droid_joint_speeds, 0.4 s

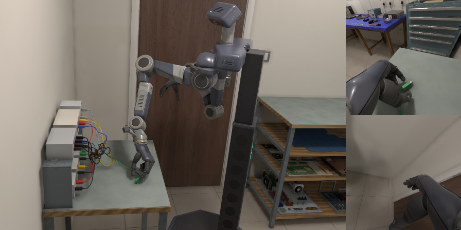R joints 27 5 -3 128 14 -98 -17, 390 -279 134, 0 0 -100, 100 0 0, 96, tips 15 -12 123, 21 106 124, 4 106 125, -13 107 122, -28 104 102. L joints -3 89 140 96 3 21 -19, 269 522 30, 17 47 -87, 94 -34 0, 17, tips 15 -24 124, 15 -69 125, 6 -44 74, -10 -40 65, -21 -39 59. Torso joints 662. Base. Camera -224 1760 834, 26 -90 -36, -95 -30 8

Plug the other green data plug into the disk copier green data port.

[0.00, 0.00, 0.00, 0.00, 0.00, 0.01, 0.00, 0.00, 0.000, 0.000, 0.000, 0.000, 0.000, 0.000, 0.000, 0.000, 0.000, 0.000, 0.000, 0.000, 0.000, 0.000, 0.000, -0.11, -0.26, -0.11, -0.39, 0.30, 0.61, 0.50, 0.82, 0.000, 0.003, 0.001, 0.000, -0.004, 0.003, 0.000, 0.000, 0.000, 0.000, 0.000, 0.002, 0.000, 0.000, 0.000, 0.001, 0.000, 0.000, 0.000]
